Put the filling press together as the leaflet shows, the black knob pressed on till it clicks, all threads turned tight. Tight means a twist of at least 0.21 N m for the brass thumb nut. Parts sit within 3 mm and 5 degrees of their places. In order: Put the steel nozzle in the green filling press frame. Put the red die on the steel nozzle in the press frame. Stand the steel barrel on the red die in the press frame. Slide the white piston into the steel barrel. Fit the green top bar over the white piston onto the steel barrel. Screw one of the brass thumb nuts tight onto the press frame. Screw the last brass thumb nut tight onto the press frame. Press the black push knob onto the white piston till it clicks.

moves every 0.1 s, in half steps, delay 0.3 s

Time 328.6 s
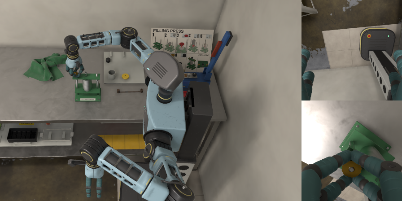C551 R424816540500600500576500565004t518489630i519509630m481509631r481491630e497764563 L477767363500600500501500600112t519566631i519434631m481434631r481566631e545728331

R503502501500492500500r500501500
R502500499500452500500t500501500
R502496499500406500500
R502496499500370500500
R503496501500354500500
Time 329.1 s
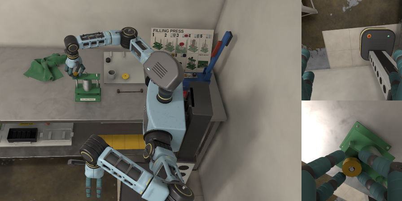C551 R424816540500600500575500567017t518484631i519516631m481516631r481484631e497764563 L477767363500600500501500600112t519566631i519434631m481434631r481566631e545728331

R503498501500350500500e498496501
R502498499498348501500
R502498499498348501500
R502500499498348501500
R503500501500348500500e498496501
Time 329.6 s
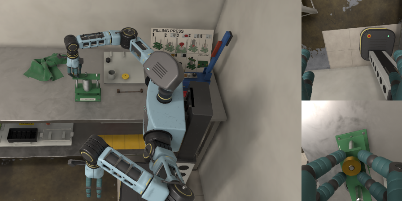C551 R424816540500600500490500600015t518484631i519516631m481516631r481484631e497764563 L477767363500600500501500600112t519566631i519434631m481434631r481566631e545728331

R503500501500348500500
R502500499500350500500
R502502499500350500500
R502502499500350500500e498498501
R502502499500348500500
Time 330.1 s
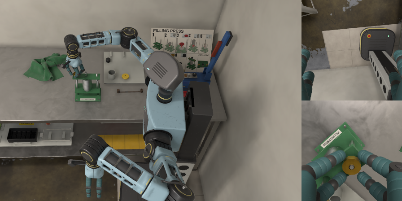C551 R424815540500600500407500536015t518484631i519516631m481516631r481484631e497764563 L477767363500600500501500600112t519566631i519434631m481434631r481566631e545728331

R502500499500348500500
R502500499500348500500
R502500499500348500500e498496501
R503502501500348500500
R503502501500348500500
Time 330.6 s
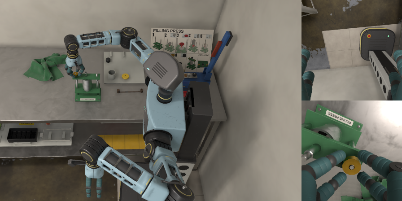C551 R424815540500600500425500434015t518484631i519516631m481516631r481484631e497764563 L477767363500600500501500600112t519566631i519434631m481434631r481566631e545728331

R502502499500350500500
R502502499500350500500e496498499
R502504499500348500500
R502504499500348500500
R502504499500348500500t500504500i500496500m500495500r500504500
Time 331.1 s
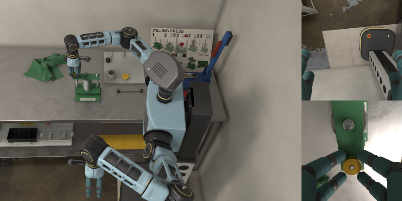C551 R424815540500600500535500406015t518484631i519516631m481516631r481484631e497764563 L477767363500600500501500600112t519566631i519434631m481434631r481566631e545728331

R502504499500350500500e498496501
R503504501500356500500t500504500i500496500m500495500r500504500
R503504501500398500500t500504500i500496500m500495500r500504500
R503504501500444500500t500504500i500496500m500495500r500504500
R502502499t500504500i500496500m500495500r500504500
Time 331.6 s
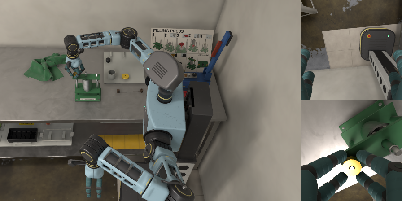C551 R424816540500600500597500477009t518487631i519513631m481512631r481487631e496764563 L477767363500600500501500600112t519566631i519434631m481434631r481566631e545728331

Rt500504500i500496500m500495500r500504500
Rt500505500i500496500r500504500
Rt500502500i500497500m500498499
R502502499501526502500t500504499i500494498m500492497r500506498
R502502499501572502500t500507496i500489495m500487494r500511495
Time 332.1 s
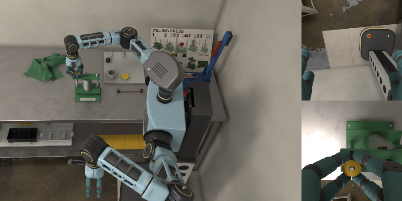C551 R424816540500600500599500512000t519493631i519508631m481507632r481492631e496764563 L477767363500600500501500600112t519566631i519434631m481434631r481566631e545728331

R503502501500616500500t500509495i500486493m500484492r500514493
R503502501500642500500m500486493e498496501
R502500499500650500500
R502500499500652500500r500510495
R503500501500652500500
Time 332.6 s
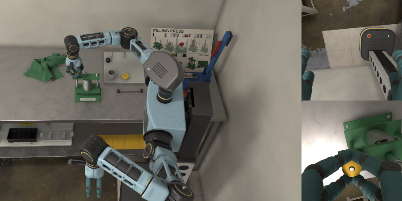C551 R424816540500600500595500470000t519496630i519504630m481504631r481496630e497764563 L477767363500600500501500600112t519566631i519434631m481434631r481566631e545728331

R503500501500652500500e497498499
R503500501500652500500
R503500501500650500500
R503500501500650500500
R503500501500652500500e497496499 Le499498503
